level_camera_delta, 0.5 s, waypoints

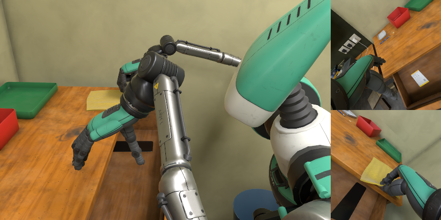R -136 486 1079, -23 97 -2, -97 -23 -4, 0, tips 14 39 125, 25 49 125, 6 52 125, -10 41 60, -21 40 54. L -111 398 555, 0 100 0, 100 0 -6, 96, tips 15 12 123, 21 -106 124, 4 -106 125, -13 -107 122, -28 -104 102. Camera 684, 0 46 89, 100 0 0

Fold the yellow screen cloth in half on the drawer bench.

R486494500502500459500t502516494i498494498m500494497r500501497l500501498 L500500500
